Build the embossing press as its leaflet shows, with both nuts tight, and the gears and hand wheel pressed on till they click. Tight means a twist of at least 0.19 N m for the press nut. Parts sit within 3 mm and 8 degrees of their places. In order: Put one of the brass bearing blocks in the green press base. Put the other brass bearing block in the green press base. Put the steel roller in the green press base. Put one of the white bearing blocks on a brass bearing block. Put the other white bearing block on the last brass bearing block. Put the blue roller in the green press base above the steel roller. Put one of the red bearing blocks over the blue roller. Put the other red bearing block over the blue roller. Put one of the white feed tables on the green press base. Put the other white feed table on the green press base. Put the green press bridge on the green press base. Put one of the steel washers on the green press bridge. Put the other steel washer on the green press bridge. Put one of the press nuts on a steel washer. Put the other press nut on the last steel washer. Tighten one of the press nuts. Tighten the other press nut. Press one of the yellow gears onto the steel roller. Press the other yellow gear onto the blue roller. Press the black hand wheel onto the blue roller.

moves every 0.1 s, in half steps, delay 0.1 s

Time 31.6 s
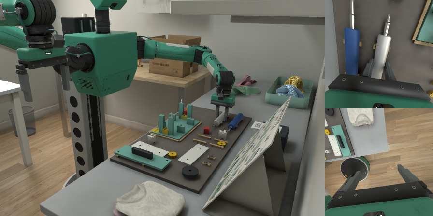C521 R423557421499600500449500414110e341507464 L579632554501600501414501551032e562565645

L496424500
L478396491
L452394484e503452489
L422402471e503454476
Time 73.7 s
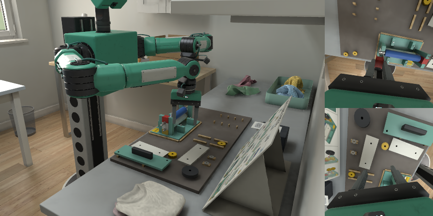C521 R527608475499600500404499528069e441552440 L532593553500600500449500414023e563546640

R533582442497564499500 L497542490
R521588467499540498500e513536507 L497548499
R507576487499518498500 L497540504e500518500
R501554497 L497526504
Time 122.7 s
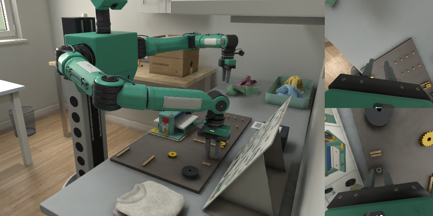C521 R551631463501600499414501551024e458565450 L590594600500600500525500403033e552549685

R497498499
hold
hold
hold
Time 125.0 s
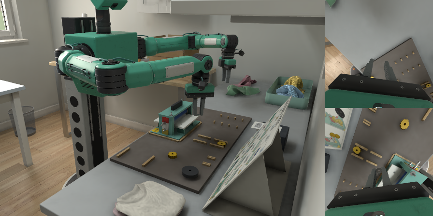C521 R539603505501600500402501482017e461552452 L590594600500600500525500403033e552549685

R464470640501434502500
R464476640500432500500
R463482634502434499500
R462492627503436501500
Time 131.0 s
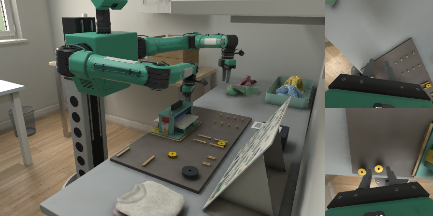C521 R538629589500600500473500404043e496564507 L590594600500600500525500403033e552549684

R502506499499500498500
R499508498
R497510499
R497510499
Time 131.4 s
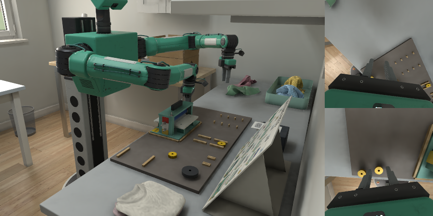C521 R539630589501600499473499404043e496565508 L590594600500600500525500403033e552549684

R497510499
R497510499
R497510499
R497510499
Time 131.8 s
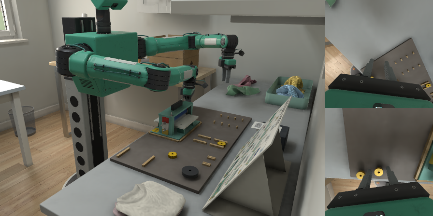C521 R539633589501600499473499404043e496566508 L590594600500600500525500403033e552549684

R498510501
R498508501
R497498499
hold
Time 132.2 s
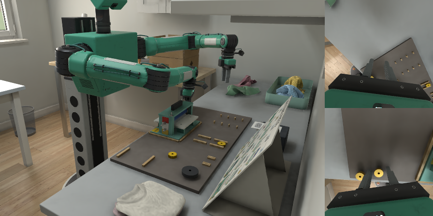C521 R539634589501600500473500404043e496567508 L590594600500600500525500403033e552549684

hold
hold
hold
hold
R498498501500500500460
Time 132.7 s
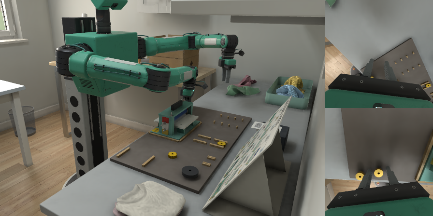C521 R539634589501600499473500404043e496567508 L590594600500600500525500403033e552549684

R498498501500500500460
R497498499499500498463
hold
hold
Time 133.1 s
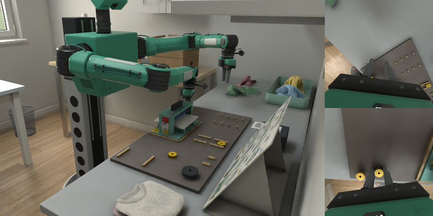C521 R539634589501600499473499404025e496567508 L590594600500600500525500403033e552549684

hold
R497466499
R496430497
R495402491
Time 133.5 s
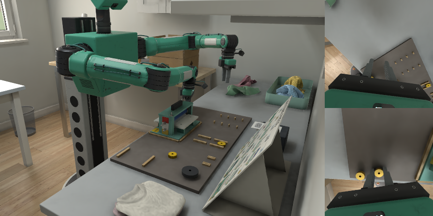C521 R539632589501600499473499404025e496565508 L590594600500600500525500403033e552549684

R490394476501500502500 L493498499500500500510
R481402445 L473506500
R471418414 L447516502
R463436393 L421526505
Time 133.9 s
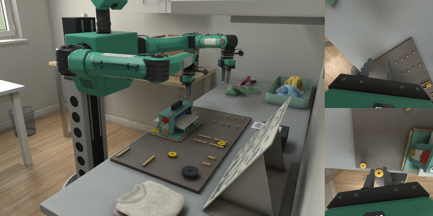C521 R537610582501600499473500404025e493552496 L587595601499600500525500403043e551550686

R461446385 L403532505
R459456382 L395538507
R458464380 L395542507
R460468379 L399546505e489512519
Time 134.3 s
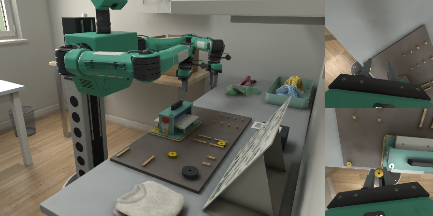C521 R530600561501600500473500404025e485549480 L570602601500600500525500403043e548552691

R459472377 L400550507e490510516
R458480375 L404558506
R457486373 L413564506
R458490375501500502500 L441568503
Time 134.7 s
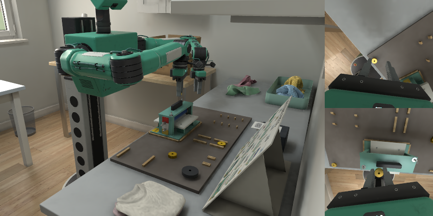C521 R522594536501600500473500404025e470547460 L550613603500600500525500403043e545555695

R459500382 L467568501
R465520401 L485554501
R474534428 L494536501
R485540463 L498516501
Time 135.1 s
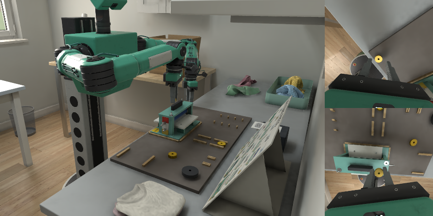C521 R514595512501600501473501404025e451549445 L542626603500600500525500403043e545560695

R493538486
R497524499
hold
hold
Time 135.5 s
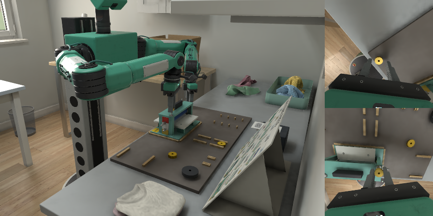C521 R513602507500600500473500404025e447553442 L542629603500600500525500403043e545561695

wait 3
L498500501
hold
L498500501
hold
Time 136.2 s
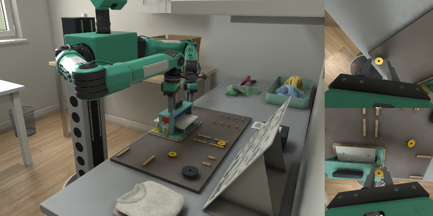C521 R513602508500600500473500404025e447553442 L542629603500600500525500403043e545561695

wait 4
R497500499
R498502501499500498500
R498506501
R498508501
R497510499
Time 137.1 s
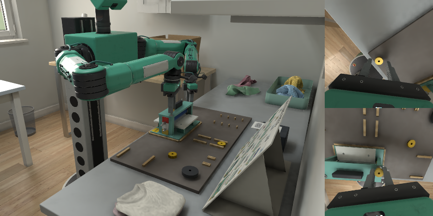C521 R513603508501600500473500404025e447554442 L542629603500600500525500403043e545561695

R497510499
R497510499
R497510499
R497510499
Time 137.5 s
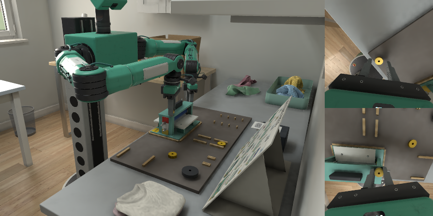C521 R513605508501600500473500404025e447555442 L542629603500600500525500403043e545561695

R497498499
hold
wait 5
L497500499
L500506500501500497500
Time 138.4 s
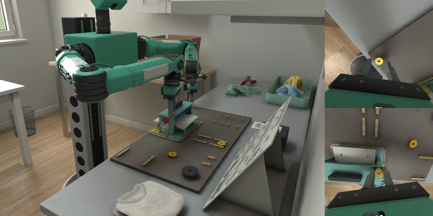C521 R513606508501600500473500404025e447555442 L542629603500600500525500403043e545561695

L500510500
L499510498
L497510499
L497510499
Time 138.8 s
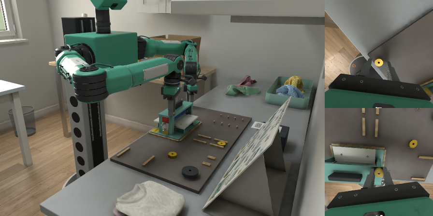C521 R513606508501600500473500404025e447555442 L542631603501600500525500403043e545562695

L498510501
L497510499
L497510499
L497510499
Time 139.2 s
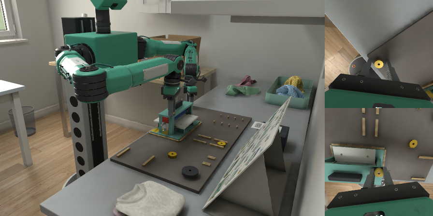C521 R513606508501600500473500404025e447555442 L542633603501600500525500403043e545562694

L497498499
hold
hold
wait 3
L498498501500500500460
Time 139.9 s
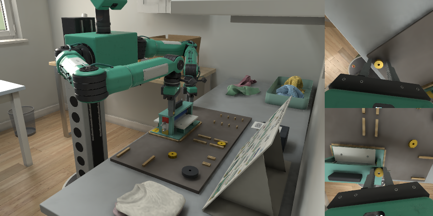C521 R513606508501600500473500404025e447555442 L542634603501600500525500403043e545563694

L498498501500500500460
L498498501500500500470
hold
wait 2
L497462499
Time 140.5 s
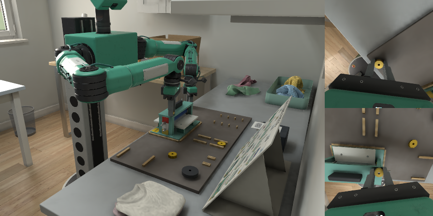C521 R513606508501600500473500404025e447555442 L542634603501600500525500403024e545563695

L498424496
L495396487
L489394470
L479400437e544466432
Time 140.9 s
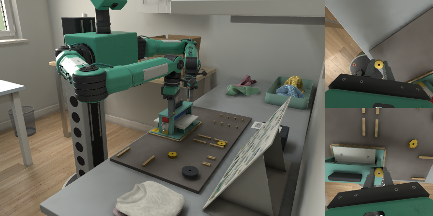C521 R513606508501600500473500404025e447555442 L542621602501600500525499403024e545559695

L468410408e560466395
Re502500499 L462424387e563466369
L459438382e553468358
L458448375
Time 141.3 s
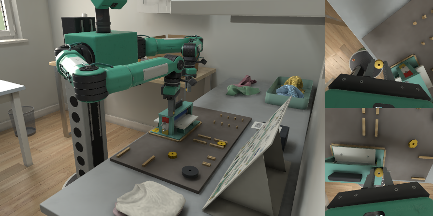C521 R513606508501600500473500404025e447555442 L537603586501600500525500403024e556552676

L457460376
L460488392
L470516416498500501500
L483536455
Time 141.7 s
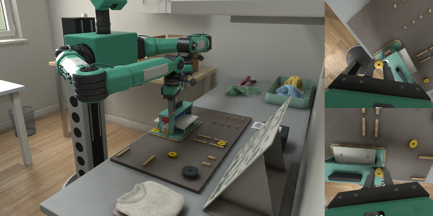C521 R513606508501600500473500404025e447555442 L529595561501600501525501403024e562547647

L494540485
L498528501
hold
hold
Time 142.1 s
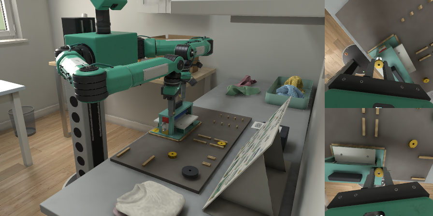C521 R513606508501600500473500404025e447555442 L527602555500600500525500403024e563551640

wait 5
L499500498
L499504498501500497500
L497508499
L497510499
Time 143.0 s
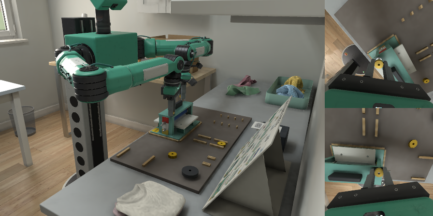C521 R513606508501600500473500404025e447555442 L527603555500600500525500403024e563552640

L498510501
L498510501
L498510501
L497510499
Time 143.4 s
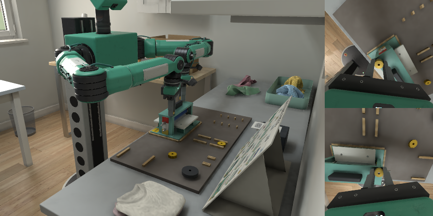C521 R513606508501600500473500404025e447555442 L527605555501600500525500403024e563553640

hold
R498498501 L498498501
hold
hold
hold
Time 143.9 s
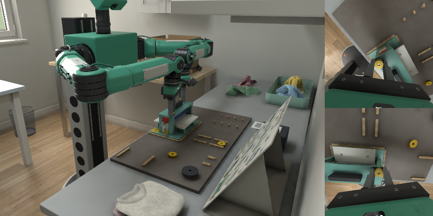C521 R513606508501600500473500404025e447555442 L527606555501600500525500403024e563553640

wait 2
R497498499500546500500 L497498499500546500500
R497500499500590500500 L497498499498594501500
R497500499500612500500 L497498499498620501500
R497500499498612501500 L498500501500620500500e503502501
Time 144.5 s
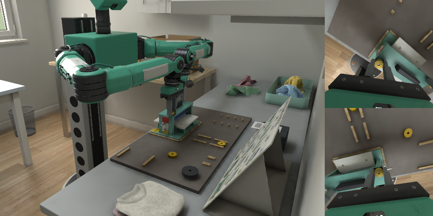C521 R513606507501600500437500423025e447555442 L527606555501600500483500402024e563554640

R497500499498614501500 L498500501500620500500
R497500499498612501500 L498500501500620500500
R497500499498614501500e503496501 L497500499498620501500e502500499
R496500500498614501500 L499500498498618501500
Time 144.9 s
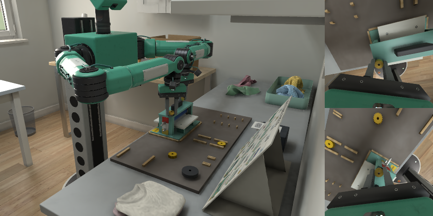C521 R512606507500600499400500492025e447556442 L527606555500600500414500449024e563555640

R496500500499614503500 L499500498498620501500
R496500502499612503500 L499500498498620501500
R498500501498612501500 L499500498498620501500
R498500501500614500500e501498502 L499500498498620501500e501498497
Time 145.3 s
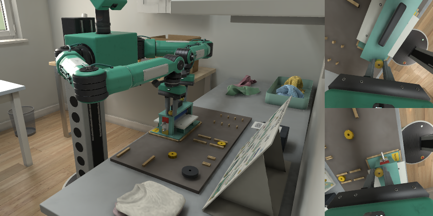C521 R512606507499600500433500574025e447555442 L527606555500600500409500541023e563555640

R498500501500614500500 L497500499498620501500
R498500501498614501500 L497500499498620501500
R498500501500614500500 L497500499500620500500
R498500501500614500500 L497500499500620500500
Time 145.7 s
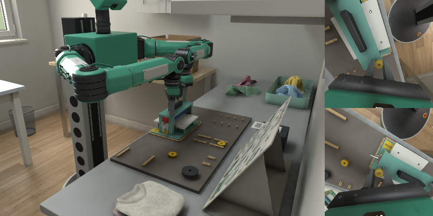C521 R512606508499600500498500600025e447555442 L527606555499600500462500592023e563555640

R498500501498614501500e501498502 L497500499498620501500e500500496
R498500501498614501500 L497500499498622501500
R498500501498614501500 L497500499498620501500
R500500500499612503500e502496499 L497500499500620500500
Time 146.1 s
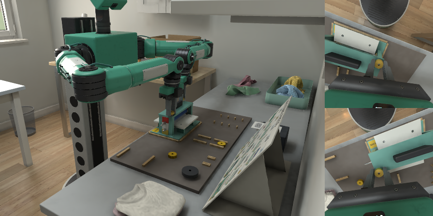C521 R512606508500600501578499563025e446555442 L527606555500600501554499584023e563555639

R500500500499614503500 L497500499500620500500
R500500500498614501500 L497500499498620501500e500498500
R500500500498612501500 L497500499498618501500
R500500500498606501500 L497500499498612501500
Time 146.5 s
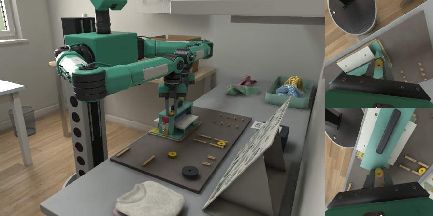C521 R512606508501600501600499497025e446554442 L527606555501600501597499524023e563555639

R497500499498570501500 L497500499500574500500
R497500499
R497500499501504502500
hold
